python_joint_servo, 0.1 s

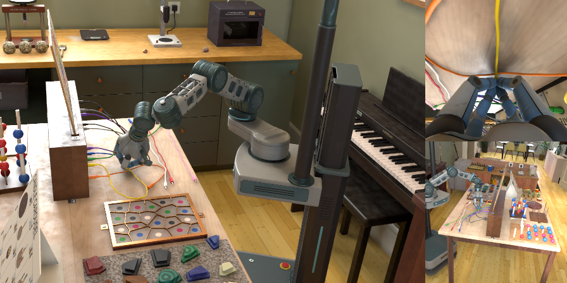R joints 43 -105 52 68 56 56 11, 547 183 30, 35 -33 -87, 93 9 34, 1, tips 0 -11 159, 12 0 160, 0 9 158, -8 0 158. Torso joints 554. Base. Camera 37 1670 925, 12 -88 -45, -98 -17 7
arm.servo_j([0.755, -1.838, 0.902, 1.178, 0.977, 0.971, 0.200])
arm.gripper.move(0.001)
arm.move_thumb(0.000, -0.011, 0.159)
arm.move_index(0.012, 0.000, 0.160)
arm.move_middle(0.000, 0.009, 0.158)
arm.move_ring(-0.008, 0.000, 0.158)
torso.move(0.554)
base.move(0.000, 0.000, 0.000)

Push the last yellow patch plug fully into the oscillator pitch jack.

arm.servo_j([0.731, -1.818, 0.862, 1.193, 1.011, 0.986, 0.165])
arm.gripper.move(0.000)
arm.move_thumb(0.000, 0.015, 0.142)
arm.move_index(-0.027, 0.000, 0.130)
arm.move_middle(0.000, -0.025, 0.132)
arm.move_ring(0.026, 0.000, 0.131)
